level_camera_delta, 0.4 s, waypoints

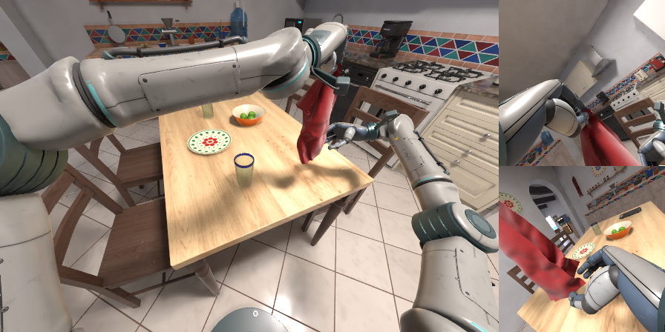R 268 342 483, -81 37 -46, -50 -2 87, 37, tips 15 20 122, 21 72 123, 4 73 123, -13 74 120, -28 75 107. L 193 96 435, 51 61 60, -39 79 -47, 0, tips 17 -46 118, 22 -59 122, 4 -55 122, -12 -53 120, -28 -55 107. Camera 544, 0 69 73, 100 0 0

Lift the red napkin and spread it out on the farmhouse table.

R480510488500500500499t500502500i500501500m500500500r500500500l501500501 L500500500t501489495i499513496m501503498r500500500l500500500
